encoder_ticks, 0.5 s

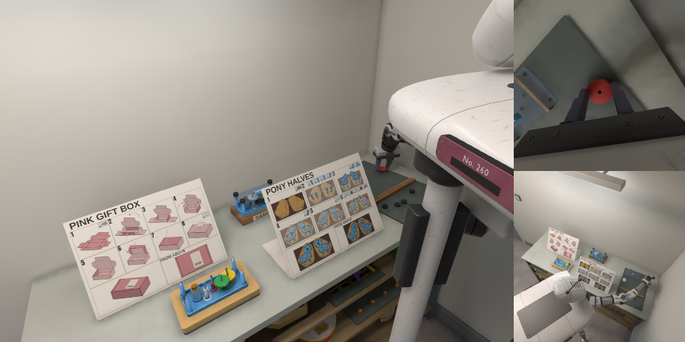R joints 34 83 -87 40 -97 71 4, 976 -160 35, 26 1 -96, 5 -100 0, 42. Torso joints 661. Base. Camera -270 436 730, 89 2 -46, -3 -100 -9
2431,2992,1053,2504,939,2856,2090,42,661,0,0,2048

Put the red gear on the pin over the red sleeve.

2438,3018,1060,2519,949,2883,2097,32,661,0,0,2048
